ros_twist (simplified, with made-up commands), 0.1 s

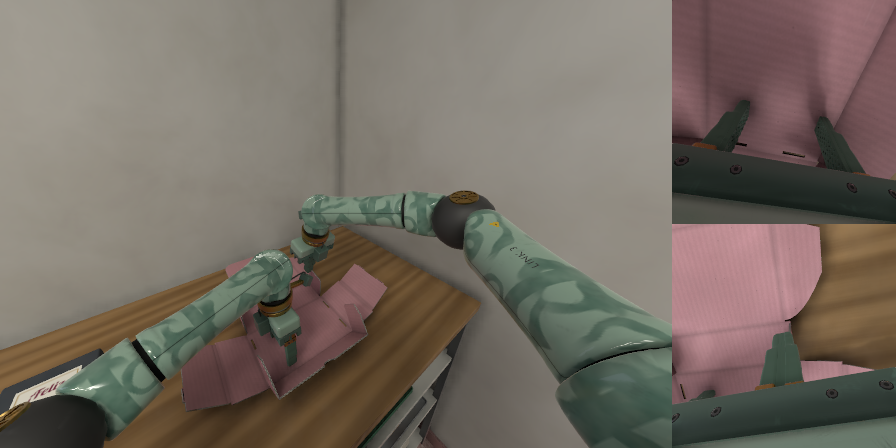R 676 -222 83, 30 6 -95, 23 -97 1, 0. L 526 -95 15, 0 0 -100, -99 -17 0, 75. Base. Camera 175 -43 483, 79 -42 -44, -47 -88 0

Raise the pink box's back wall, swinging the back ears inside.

right_twist: {linear: {x: -0.108, y: -0.026, z: 0.010}, angular: {x: 0.05, y: -0.14, z: 0.00}}
right_gripper: {position: 0.000}
left_twist: {linear: {x: 0.000, y: 0.000, z: 0.000}, angular: {x: 0.00, y: 0.00, z: 0.00}}
left_gripper: {position: 0.075}
cmd_vel: {linear: {x: 0.000, y: 0.000}, angular: {z: 0.00}}
